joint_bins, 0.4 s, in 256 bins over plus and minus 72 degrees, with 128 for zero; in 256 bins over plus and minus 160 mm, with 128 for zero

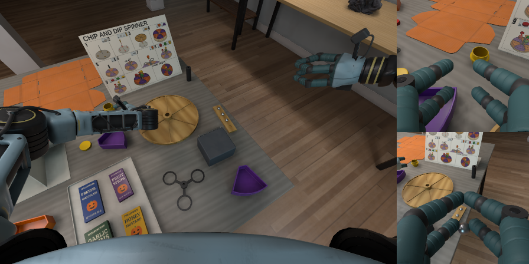R joints 27 86 -28 105 138 -41 31, 537 -295 351, 58 71 -41, 77 -64 0, 0, tips 19 -5 130, 19 8 130, -19 15 131, -19 -12 131. L joints 72 33 -111 82 21 -97 -140, 568 342 118, 45 79 -41, 87 -50 0, 20, tips 19 18 131, 19 -18 131, -19 -18 131, -19 19 131. Torso joints 741. Base. Head 0 57. Camera 125 -1 658, 54 0 -84, 0 -100 0

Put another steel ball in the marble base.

129 127 128 128 126 128 130 0 128 128 128 128 128 128 128 128 128 128 128 128 128 128 128 128 128 129 128 46 128 128 128 128 128 128 128 128 128 128 128 128 128 130 100 112 128 128
